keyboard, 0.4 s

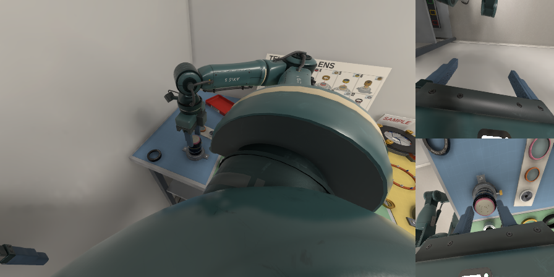R -49 358 339, 0 100 0, 37 0 93, 50. L -350 345 -39, -1 100 -1, -53 -1 -85, 110. Base. Head -58 47. Camera 1303, 0 73 68, 100 0 0

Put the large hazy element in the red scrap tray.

R> x40
